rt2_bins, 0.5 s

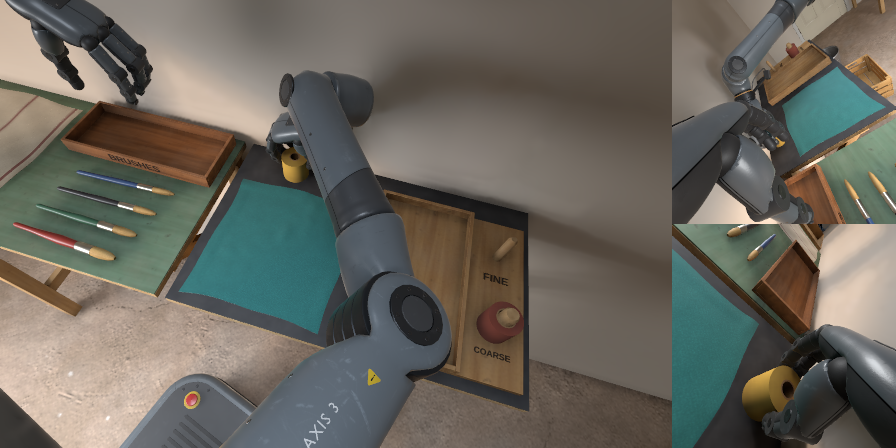R 638 58 893, 18 2 -98, -17 99 -1, 46, tips 16 15 123, 26 78 125, 6 77 124, -15 72 121. L 458 263 1087, 1 -1 -100, -36 93 -1, 75, tips 17 -1 124, 28 -93 125, 6 -93 125, -17 -93 121. Base. Camera 250 -253 1438, 47 25 -85, 53 -85 5

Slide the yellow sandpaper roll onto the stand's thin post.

0 124 125 161 128 128 128 173 128 128 128 128 128 128 128 128 128 128 128 128 128 128 128 128 128 128 55 128 128 128 128 128 128 128 128 128 128 128 128 128 128 128
